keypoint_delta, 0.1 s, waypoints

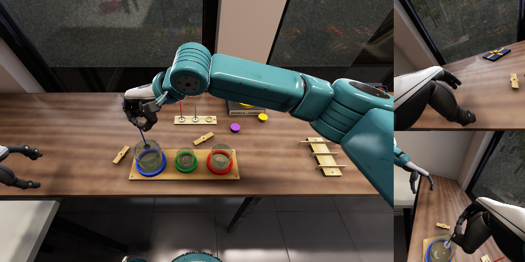R -150 347 295, -27 94 -20, -76 -8 64, 0, tips 18 37 105, 20 52 107, 6 45 62. L -426 430 218, 26 94 24, 41 11 -90, 73, tips 15 -3 124, 21 -91 126, 4 -91 125. Base. Head 0 51. Camera 1394, 0 78 63, 100 0 0

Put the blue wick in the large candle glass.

R494539494504500498497499504t501503498i500497498m500500500 L501500501501500495499500504t500501500i500502500m500500500 B500500500
